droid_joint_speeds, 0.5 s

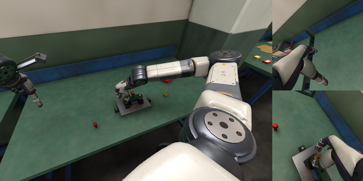R joints 89 83 -103 124 56 -50 47, 478 -334 99, 0 0 -100, 99 14 0, 36, tips 14 19 125, 24 70 126, 6 70 126, -10 41 66, -21 39 60. L joints 83 14 -66 88 47 -96 62, 624 -3 253, 0 0 -100, -100 0 0, 96, tips 15 12 123, 21 -106 124, 4 -106 125, -13 -107 122, -28 -104 102. Torso joints 717. Base. Head -46 43. Camera 107 -60 584, 51 -53 -68, -72 -69 0

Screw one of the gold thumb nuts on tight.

[0.17, 0.24, -0.19, 0.15, 0.01, 0.04, -0.10, 0.68, -0.001, 0.000, 0.000, 0.000, 0.000, 0.000, 0.000, 0.000, 0.000, 0.000, 0.000, 0.000, 0.000, 0.000, 0.000, 0.01, -0.01, 0.00, 0.00, 0.00, 0.00, 0.00, 0.00, 0.000, 0.000, 0.000, 0.000, 0.000, 0.000, 0.000, 0.000, 0.000, 0.000, 0.000, 0.000, 0.000, 0.000, 0.000, -0.002, 0.000, 0.000, 0.002, 0.00, 0.00]
